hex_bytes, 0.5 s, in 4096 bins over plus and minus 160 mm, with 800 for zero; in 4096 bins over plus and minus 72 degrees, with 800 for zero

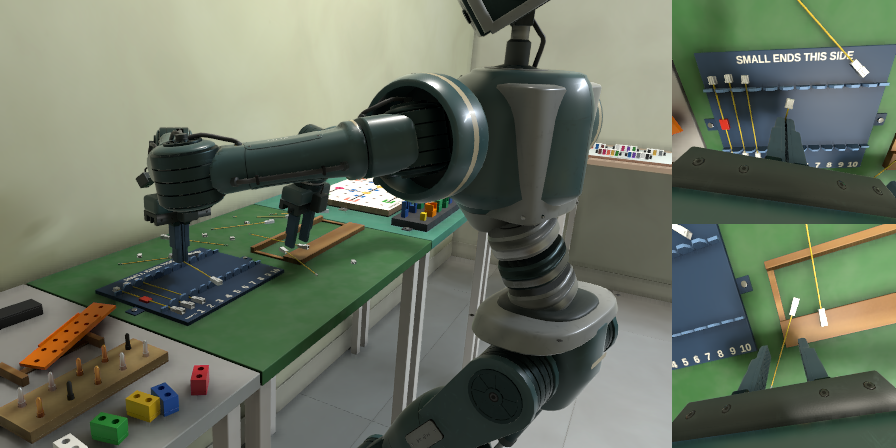R -66 387 1108, -16 98 9, 52 1 86, 40. L -279 387 991, 0 100 -1, 71 0 71, 1. Base. Camera 446, 1 30 95, 100 -4 0

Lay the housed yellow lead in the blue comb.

8197C88387BD6F6AC7A3F8BE66481F7FF7FF689FFF800800800
